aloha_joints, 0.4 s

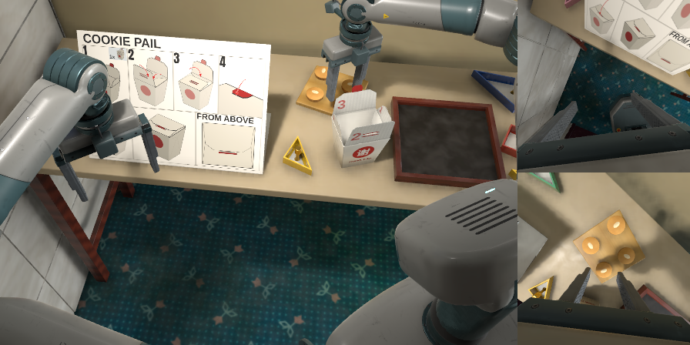R joints 105 42 -106 88 -79 84 -133, 668 -295 70, 0 0 -100, -6 -100 0, 63. L joints 115 48 -96 102 109 -98 55, 576 284 203, 0 0 -100, 0 -100 0, 128. Torso joints 544. Base. Camera -8 291 973, 51 -26 -82, -46 -89 0
[2.000, 0.838, -1.680, 1.784, 1.894, -1.715, 0.954, 1.00, 1.831, 0.738, -1.852, 1.535, -1.374, 1.473, -2.323, 0.49, 0.544, 0.000, 0.000, 0.000]

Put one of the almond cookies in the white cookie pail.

[2.000, 0.838, -1.680, 1.783, 1.894, -1.715, 0.954, 1.00, 1.816, 0.742, -1.856, 1.548, -1.387, 1.456, -2.315, 0.49, 0.544, 0.000, 0.000, 0.001]
